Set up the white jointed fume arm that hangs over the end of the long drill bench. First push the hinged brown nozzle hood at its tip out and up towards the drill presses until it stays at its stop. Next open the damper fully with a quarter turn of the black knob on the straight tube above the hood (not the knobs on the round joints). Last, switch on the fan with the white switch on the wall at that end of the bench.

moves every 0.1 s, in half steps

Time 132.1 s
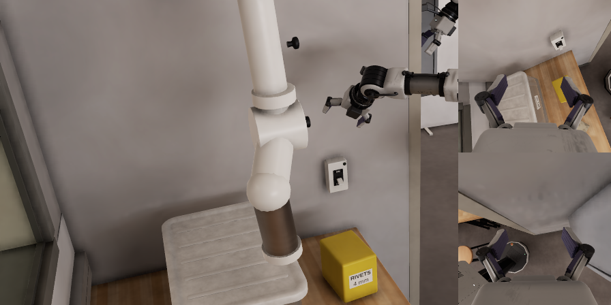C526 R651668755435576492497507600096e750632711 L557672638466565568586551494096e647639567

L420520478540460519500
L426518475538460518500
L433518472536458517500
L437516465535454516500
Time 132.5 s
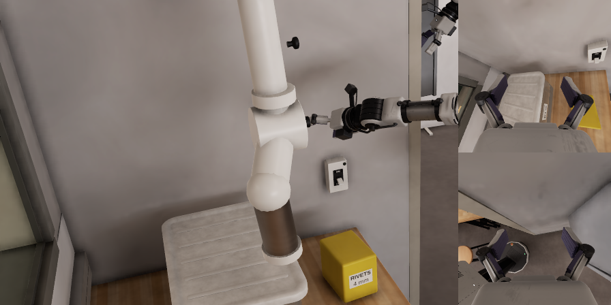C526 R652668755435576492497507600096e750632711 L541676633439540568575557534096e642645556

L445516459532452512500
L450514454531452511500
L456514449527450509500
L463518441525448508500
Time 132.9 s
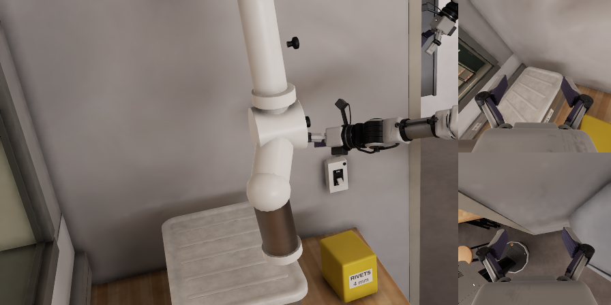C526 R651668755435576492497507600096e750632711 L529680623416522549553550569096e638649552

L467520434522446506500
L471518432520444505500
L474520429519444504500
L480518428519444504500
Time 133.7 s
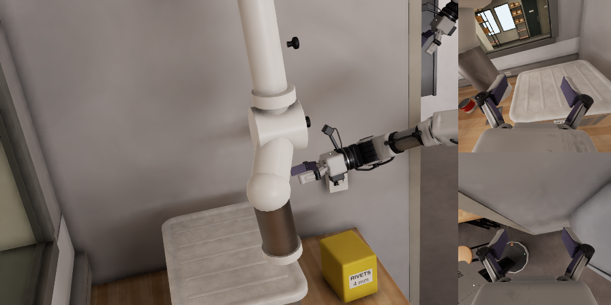C526 R652668755435576493497507600096e750632711 L519689591403512477481526595096e631652560

L496512428515442506500
L496510428516442509500
L497512431516442509500
L497514433516444509500
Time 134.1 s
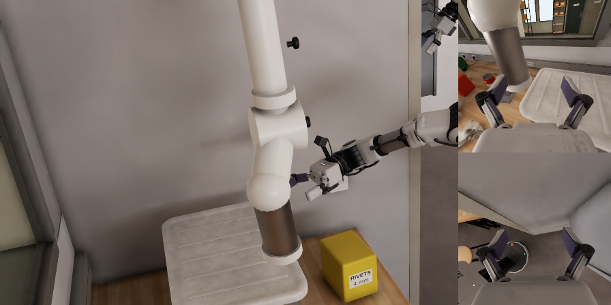C526 R652668755435576493497507600096e750632711 L517693576420512442443513581096e625655570

L499514434514446511500
L499514439514452511500
L502512450513462510500
L502508464509474505500
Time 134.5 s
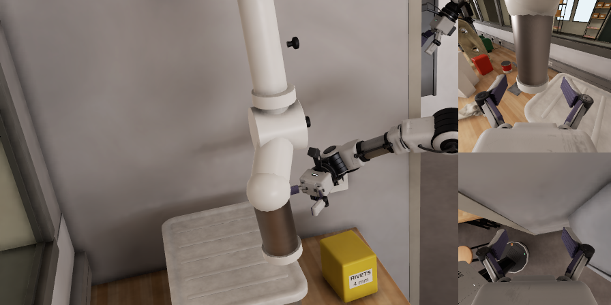C526 R651668755435576493497507600096e750632711 L515696564440514421420502560096e617662577

L504502481505486503500
hold
hold
hold
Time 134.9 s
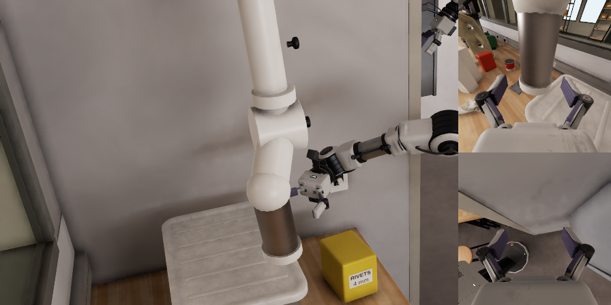C526 R652668755435576493497507600096e750632711 L516697563443515419418500557096e616663578

hold
hold
L505496499
L507494500
hold
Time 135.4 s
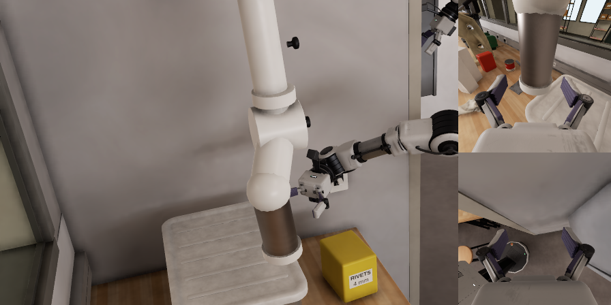C526 R651668755435576492497507600096e750632711 L516696563443515419418500557096e616663577

hold
hold
hold
L491498488
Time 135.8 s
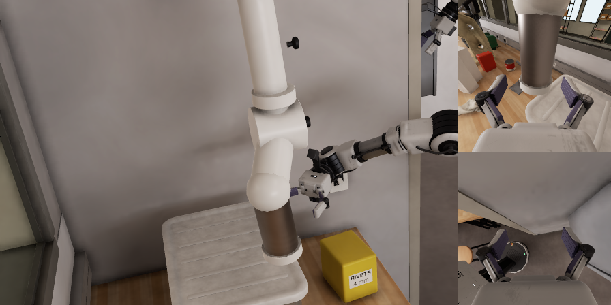C526 R651668755435576492497507600096e750632711 L515696563443515419418500557096e616663577

L479500473500498500500
L472502460
L466504455
L469504454
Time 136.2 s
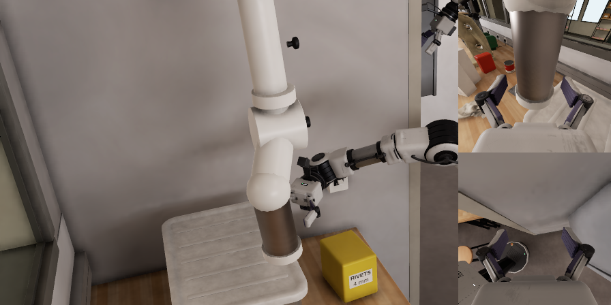C526 R651668755435576492497507600096e750632711 L508698554444515418417500556096e612669576

L477502461
L483502467
L486500473
L488500477
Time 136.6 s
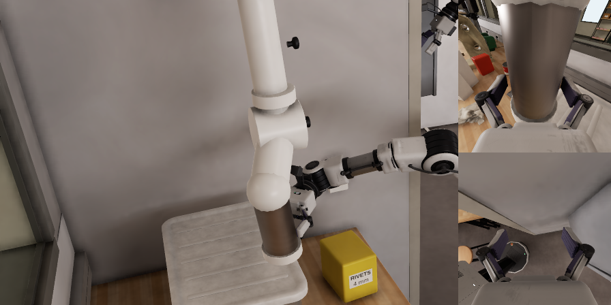C526 R652668755435576492497507600096e750632711 L503698547444515418417500556096e609674574

L490500478
L495502485
L500498493
hold
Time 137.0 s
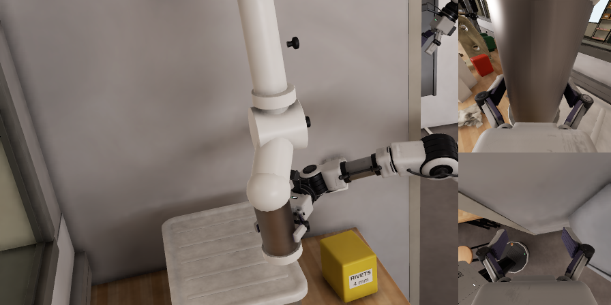C526 R651668755435576493497507600096e750632711 L501699544444515418418500557096e608676573

hold
L506496501500500500460
L506498501500500500460
L504498500499500502460
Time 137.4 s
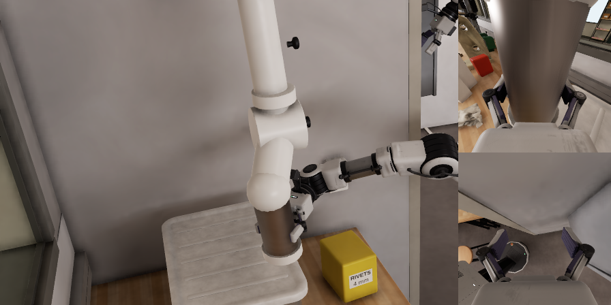C526 R651668755435576492497507600096e750632711 L501699544444515419418500557084e608676573

L504498500500500500460
L505498499498500499490
L507492488494500499490
L509484473485500498490
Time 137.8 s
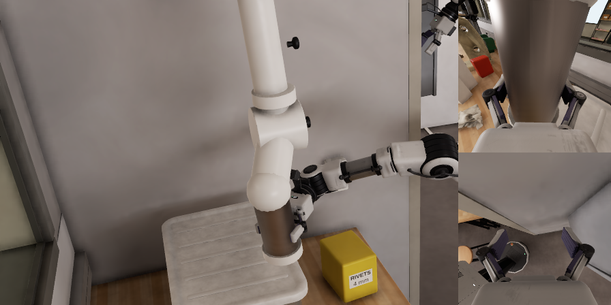C526 R651668755435576492497507600096e750632711 L501698543444513418418502557085e608676572

L513472454475500495500
L517460440469500493500
L518448434463500492500
L519442432461498491500
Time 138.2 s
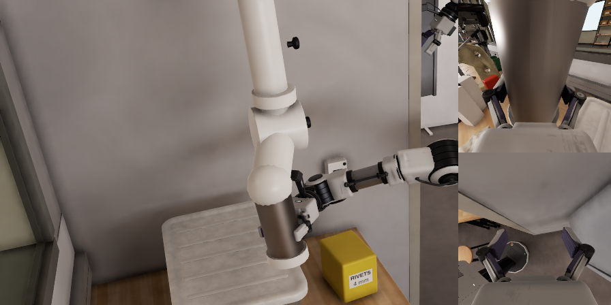C526 R651668755435576492497507600096e750632711 L503691531444496417418518555085e610675563

L519436437461498491500
L517430443461498491500
L517426447460500493500
L516422454460500493500
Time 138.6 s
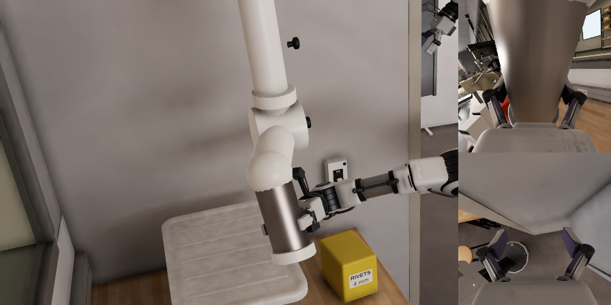C526 R651668755435576492497507600096e750632711 L505678519443476421420537547085e614676552

L514420460460500493500
L514416464460500493500
L513414470462500494500
L511414477464500495500
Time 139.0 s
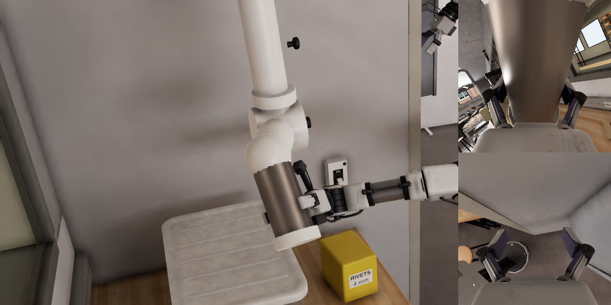C526 R651668755435576492497507600096e750632711 L507661511442458430422553533085e617677543

L511422486468500495500
L510432492473500495500
L509444496479500497500
L506450497483500497500
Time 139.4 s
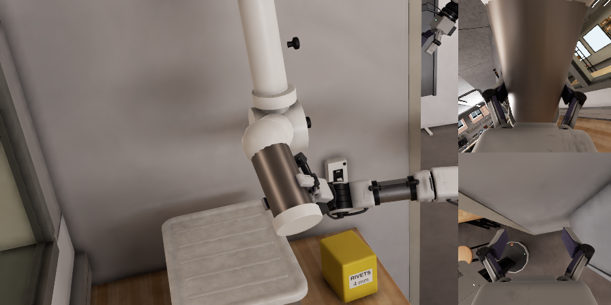C526 R651668755435576493497507600096e750632711 L507649509440447440424561522085e619677540

L507458500488502497500
L506466501491502499500
R504498500 L506472501493500500500
L511480504
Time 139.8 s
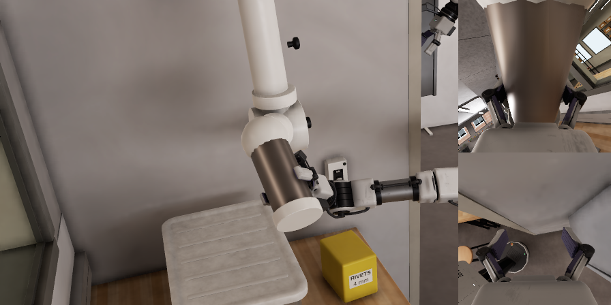C526 R651668754436576493497507600096e750632711 L507646509439445443425563519085e620676539

L511478504
hold
hold
L510492503500500500510
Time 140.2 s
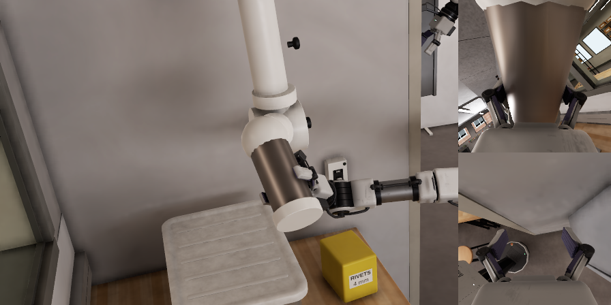C526 R651668754435576493497507600096e750632712 L506646509439445444425564519086e620676538

L507496500
L505500499
L504508498
L510518506
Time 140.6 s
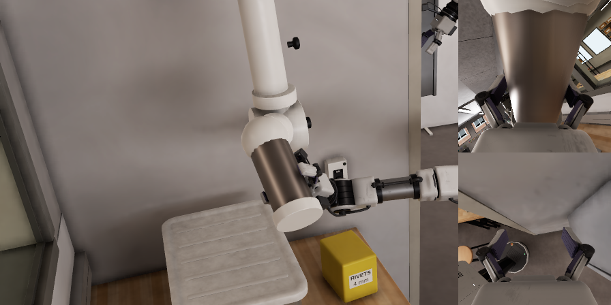C526 R652668755435576492497508600096e750632711 L507646509439444444425563519096e619677539

L526528520
L543534533
L556538542501500503500
L568546547505500512500
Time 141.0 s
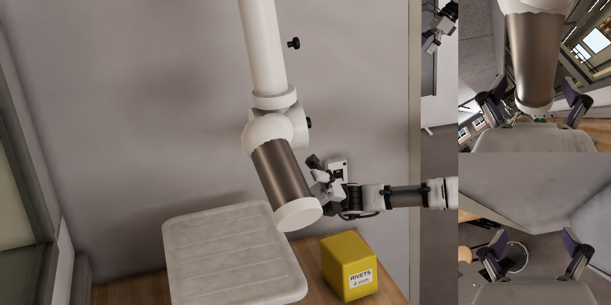C526 R651668754435576492497507600096e750632711 L516654516439444443424563520096e625678530

L570546546508500518500
L569512545511496520500
L564466545514492520462
L551426544514490511500
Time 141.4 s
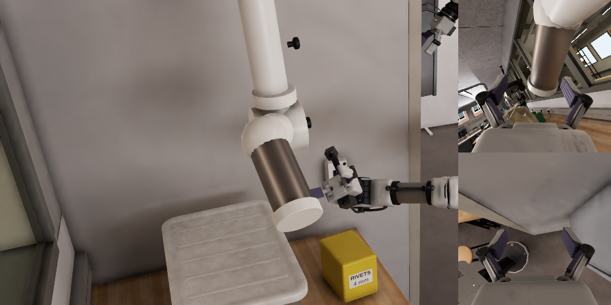C526 R651668754436576493497507600096e750632711 L529654526448443436417551522089e629677527

L533406538512490500500
L524396535511492493500
L516400535512494488500
L512402539514498485500
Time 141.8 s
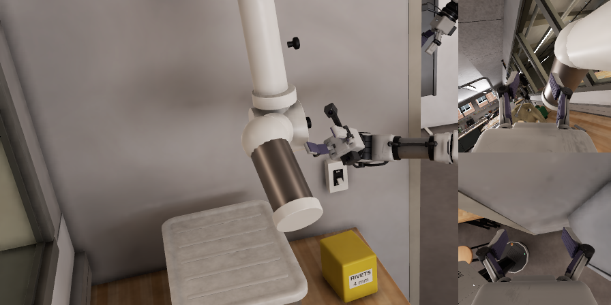C526 R652668755435576493497507600096e750632711 L533633533449451429419554522058e633660540

L510406546516502481500
L512410554517506480500
L515416562515512479500
L514422571515518479500
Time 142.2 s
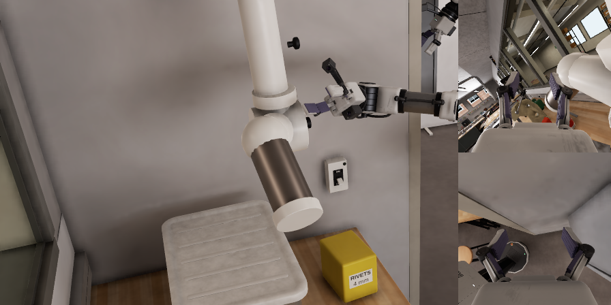C526 R651668755435576493497507600096e750632711 L534615545439468428429562533058e640647555

L513428573516522477500
L511442572511524477500
L509452568509526477500
L506462561509528477500
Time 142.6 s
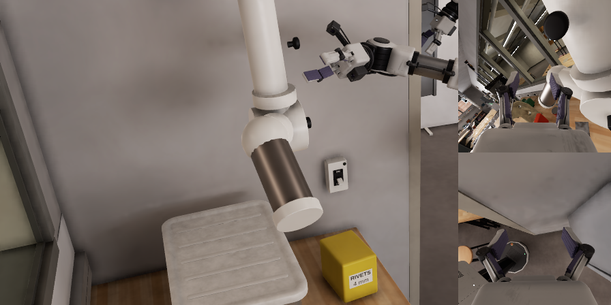C526 R652668755435576493497507600096e750632711 L536603561423486438447569549058e646639568

L507466560507530476500
L513464561505528480500
L519460562504526486500
L520464556502520492500
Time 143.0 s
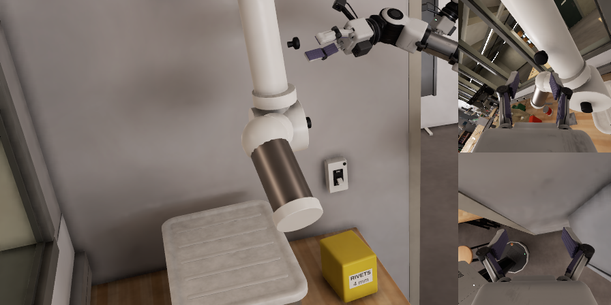C526 R651668755435576493497507600096e750632711 L538595574411499454468573560058e650637576

L519472543502512497500
L511486520501506498500
L504494505
hold
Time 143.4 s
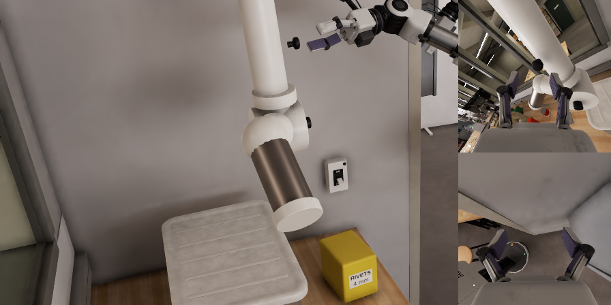C526 R652668755435576492497507600096e750632711 L539593579410500457471573562058e650636579

hold
L506498497
hold
L499498497499504502500
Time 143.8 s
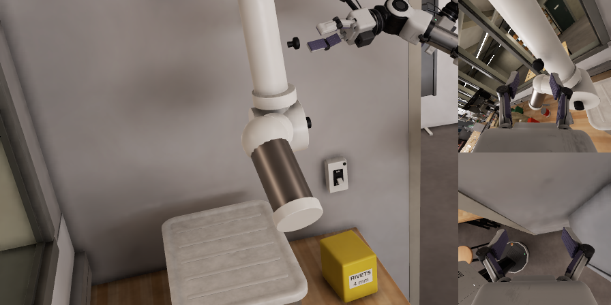C526 R652668755435576492497507600096e750632711 L539593578409500457471573562058e651636579

L485498494499510502500
L469500489498518499500
L456502484498524499500
L456502484498524499500
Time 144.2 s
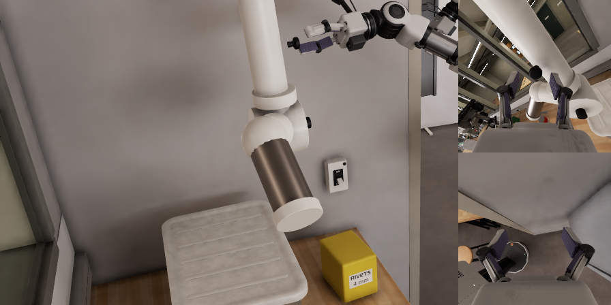C526 R652668755435576492497507600096e750632711 L531593576405500470480574564058e646638576

L466500487500520500500
L479496492499516502500
L487496495499512502500
L495496497499508502500
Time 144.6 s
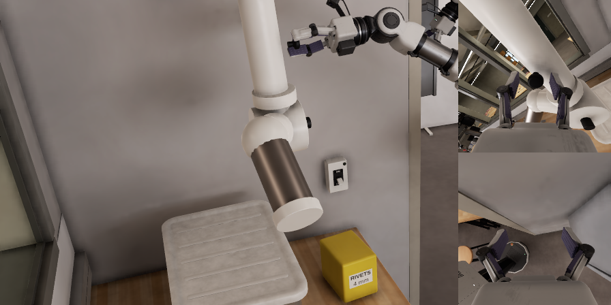C526 R651668755435576492497507600096e750632711 L526593574402500481487574566058e641642575

hold
L503498499500502500500
hold
L504498500500500500460
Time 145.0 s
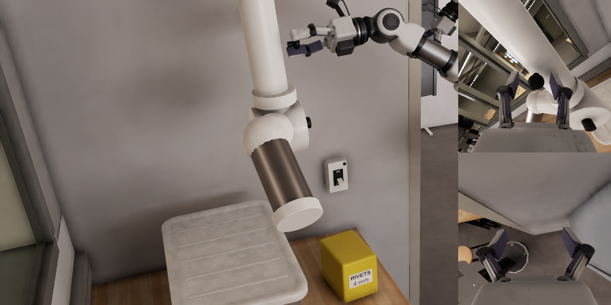C526 R651668755435576492497507600096e750632711 L525593574402500482488574566058e639643575

L506498501500500500460
L506498501500500500460
L507498500500500500460
hold
hold
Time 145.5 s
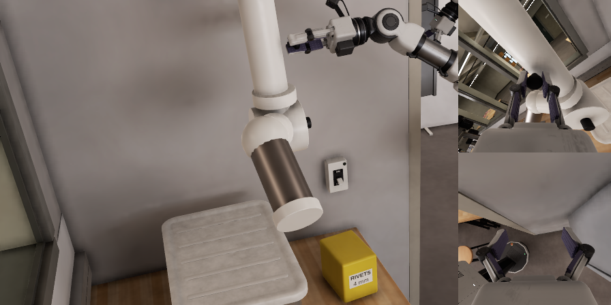C526 R651668755435576492497507600096e750632711 L525593574402501482489574566026e640642575

L506496497511500504500
L506496497534500509500
L506494497559498514500
L506494497580498517500
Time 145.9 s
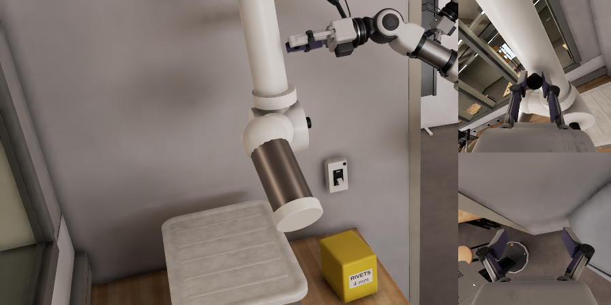C526 R651668755435576492497507600096e750632711 L525593574402501482486556582026e640642574

L506494497593498520500
L506494497600498519500
L506494497602498520500
L508494495599498521500
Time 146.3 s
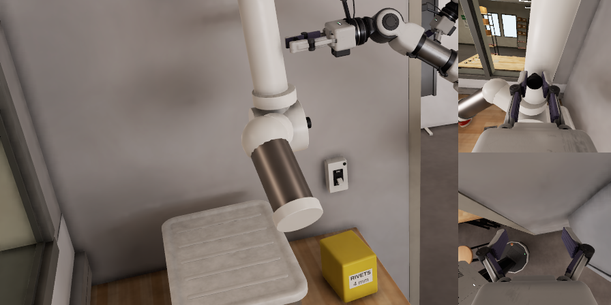C526 R651668755435576492497507600096e750632711 L525593575402501483483487598026e640642575

L508494495591498519500
L508494495577498515500
L508494495562498513500
L506494494543498509500
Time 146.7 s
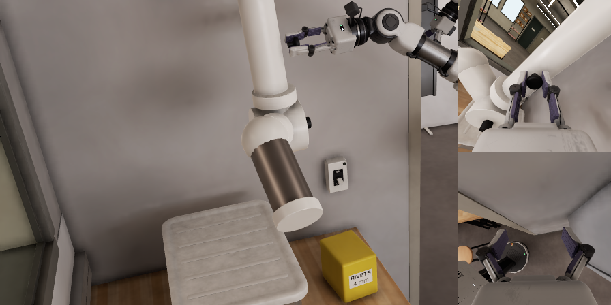C526 R651668755435576492497507600096e750632711 L525593575402501483487434574026e640642574

L506494494526498506500
L508496495
hold
hold
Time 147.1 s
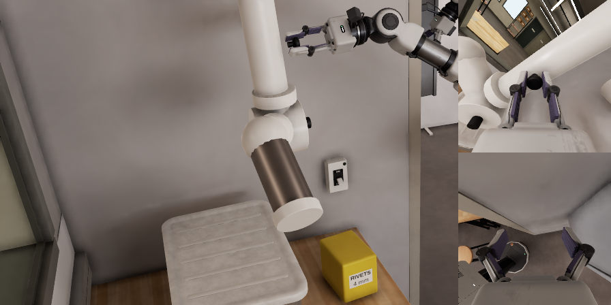C526 R651668755435576492497507600096e750632711 L525593575402500482487426566026e640642575

hold
L508496495502500501531
hold
hold
hold
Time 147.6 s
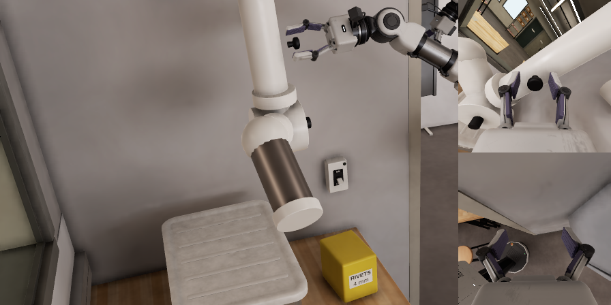C526 R652668755435576492497507600096e750632711 L526593573402500482488426566057e640642575

hold
L502500504
L508506510
L521516524
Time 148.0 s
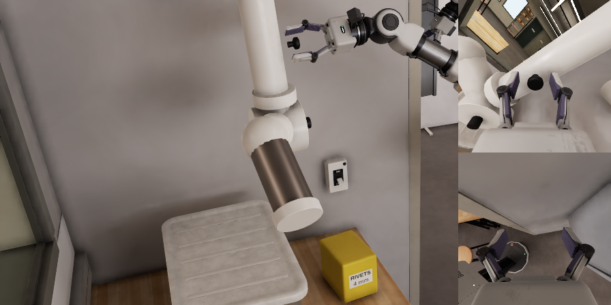C526 R651668755435576492497507600096e750632711 L525594575402500482488426566057e641642574

L533528543500502500500
L537542559497504501500
L521556575492510498500
L489572589485520494500
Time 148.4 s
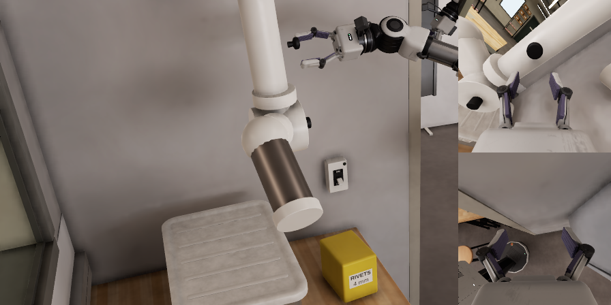C526 R652668754435576492497507600096e750632711 L531603587401499485490428568057e651637570

L464582593483528490460
L456592590479532488460
L462596584479534488460
L474596580478536490464
